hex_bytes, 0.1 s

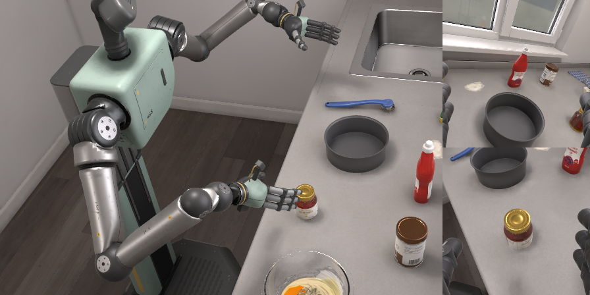R -19 1185 1092, 63 54 56, 66 1 -75, 116, tips 0 -66 147, 23 68 148, 0 68 148, -23 68 148. L 171 1080 1631, 60 9 -79, -77 -22 -61, 126, tips 0 76 145, 23 -74 147, 0 -74 147, -23 -74 147. Camera 1394, -10 68 73, 99 15 0

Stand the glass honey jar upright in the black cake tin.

7FB7E992480E72D7EA0318008008008008008008008008008008008007FF7FB7FB800800800000800800800800800800800800800800800800
